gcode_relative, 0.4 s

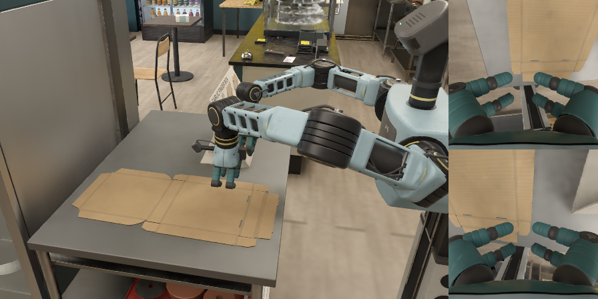R 520 -153 109, -1 21 -98, 0 -98 -21, 23, tips 19 -20 107, 19 19 107, -19 19 107, -19 -19 107. L 516 139 187, 0 -10 -99, 0 -99 10, 27, tips 19 21 109, 19 -22 108, -19 -22 108, -19 22 108. Base. Camera 327 989 771, 20 -85 -48, -97 -23 0

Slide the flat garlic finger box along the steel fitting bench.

T1 G91 G1 X5.8 Y0.6 Z-21.3 A0.0 B0.0 C0.0 S28.8
T1 M100 (thumb) 0.0 -1.7 2.3
T1 M100 (index) 0.0 4.1 2.5
T1 M100 (middle) 0.0 4.1 2.5
T1 M100 (ring) 0.0 -4.1 2.5
T2 G91 G1 X8.5 Y6.0 Z-63.1 A-2.6 B-0.1 C0.0 S28.6
T2 M100 (thumb) 0.0 0.9 0.1
